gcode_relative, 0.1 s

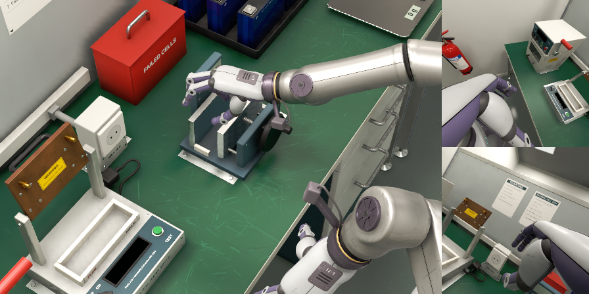R 640 -236 1075, 56 17 -81, 82 2 57, 58, tips 16 14 136, 26 89 138, 6 88 137, -11 31 88. L 336 124 1226, 42 -47 -78, -18 -88 43, 106, tips 17 12 136, 28 -115 137, 6 -116 138, -18 -116 134. Camera 200 662 2227, 25 -56 -79, -92 -39 -1

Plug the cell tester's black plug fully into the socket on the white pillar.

T1 G91 G1 X16.1 Y10.9 Z-13.9 A-0.7 B-0.6 C-1.9 S58.5
